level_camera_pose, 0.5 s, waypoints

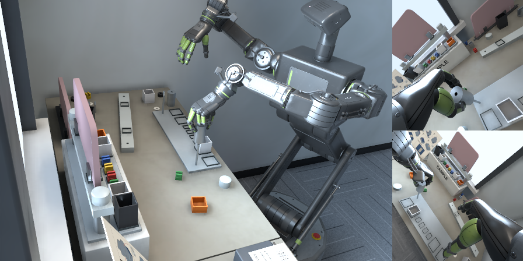R 55 548 1393, 0 100 0, -70 0 -72, 96, tips 15 -12 123, 21 106 124, 4 106 125, -13 107 122, -28 104 102. L 86 699 1139, 0 100 -1, 92 0 38, 31, tips 14 -23 124, 23 -68 125, 6 -69 125, -10 -42 56, -22 -42 51. Base. Camera 879, 5 53 85, 99 -10 0
R514637598500600500430500428096t500500500i500500500m500500500r500500500l500500500 L522675535500600499592500538031t500500500i500500500m500500500r500500500l500500500 B500500500

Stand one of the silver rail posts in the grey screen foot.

L522687535500600499592500538017t503473492i498514496m500513495r499500501
